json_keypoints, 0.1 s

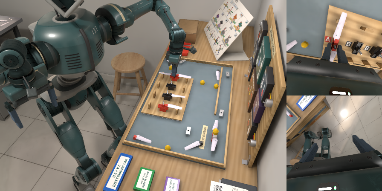R 281 -302 1059, 0 0 -100, 4 -100 0, 110. L 278 399 838, -1 -1 -100, 44 -90 1, 20. Base. Camera 910 -468 1589, -54 54 -65, 73 69 -3
{"right": {"points": [280.5, -301.9, 1179.2, 277.9, -237.0, 1059.2, 283.2, -366.9, 1059.2]}, "left": {"points": [278.5, 400.8, 957.6, 286.4, 381.5, 837.8, 268.7, 417.5, 837.5]}, "base": [0.0, 0.0, 0.000]}

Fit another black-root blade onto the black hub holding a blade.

{"right": {"points": [280.2, -302.1, 1179.2, 277.6, -237.2, 1059.2, 283.0, -367.1, 1059.2]}, "left": {"points": [285.0, 395.8, 984.6, 293.0, 376.5, 864.8, 275.3, 412.5, 864.5]}, "base": [-0.2, 0.0, 0.000]}
